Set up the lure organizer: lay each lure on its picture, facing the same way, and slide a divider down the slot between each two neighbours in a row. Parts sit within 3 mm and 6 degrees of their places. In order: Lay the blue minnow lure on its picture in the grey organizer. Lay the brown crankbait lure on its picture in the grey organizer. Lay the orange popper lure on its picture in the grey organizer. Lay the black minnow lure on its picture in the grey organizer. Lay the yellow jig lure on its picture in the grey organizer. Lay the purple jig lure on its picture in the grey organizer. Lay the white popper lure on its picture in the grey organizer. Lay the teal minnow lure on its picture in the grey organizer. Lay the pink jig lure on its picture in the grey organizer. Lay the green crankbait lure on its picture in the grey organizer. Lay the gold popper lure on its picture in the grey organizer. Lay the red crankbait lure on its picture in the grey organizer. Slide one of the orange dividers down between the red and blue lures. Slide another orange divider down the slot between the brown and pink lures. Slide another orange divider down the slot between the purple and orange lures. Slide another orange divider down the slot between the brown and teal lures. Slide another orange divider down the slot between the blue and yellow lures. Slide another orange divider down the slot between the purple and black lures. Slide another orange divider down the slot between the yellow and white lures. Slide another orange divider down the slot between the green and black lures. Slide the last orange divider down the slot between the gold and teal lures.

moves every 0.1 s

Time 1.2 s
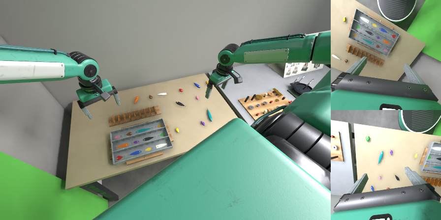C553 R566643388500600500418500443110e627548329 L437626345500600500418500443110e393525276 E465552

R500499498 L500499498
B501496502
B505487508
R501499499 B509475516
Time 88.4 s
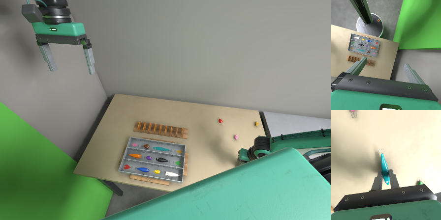C551 R601700315501600500593499462020e650571288 L429572345495596473400498510110e393496278 E481550

hold
hold
hold
R497494499501501500500
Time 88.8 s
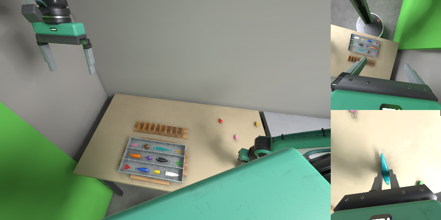C551 R601699315501600500592499462020e650571288 L429572345495596473400498510110e393496278 E481550

R493488500501502500500
R484483502500505500500
R473482505500509500500
R460487509500514500500
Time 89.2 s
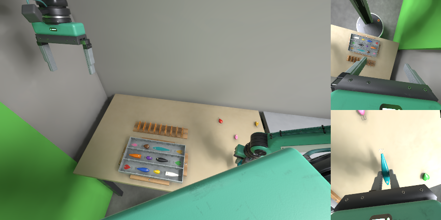C551 R593693318501600500588499453020e650570288 L429572345495596473401498510110e393496278 E481550

R449494511500518500500
R443498512500520500500
R441499512500520500500
R440499513500521500500
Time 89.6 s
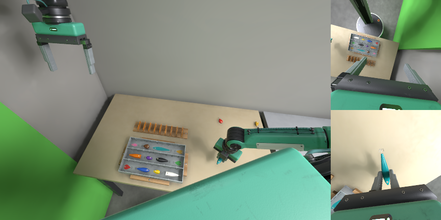C551 R569692323501600500571499429020e644589291 L430572345495596473401498510110e393496278 E481550

R440499513500521500500
R440499513501521500500
R441499513501520500500
R440499513501520500500
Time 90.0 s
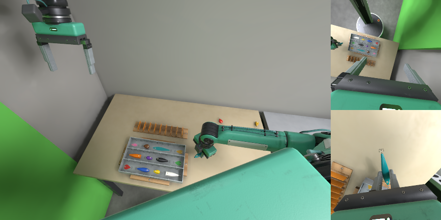C551 R544692330501600500545499411020e629612297 L430572345495596473401498510110e394496278 E481550

R441499513500520500500
R440499513500521500500
R440499513500521500500
R441499513501521500500
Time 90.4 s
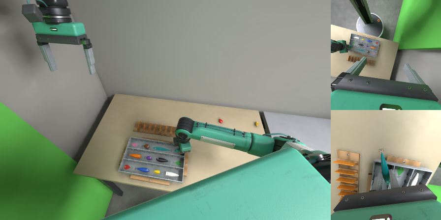C551 R518693336501600499516499401020e608629303 L430572345495596473401498510110e394496278 E481550

R441498512501521500500
R446498511500519500500
R453500510500516500500
R465505507501512500500
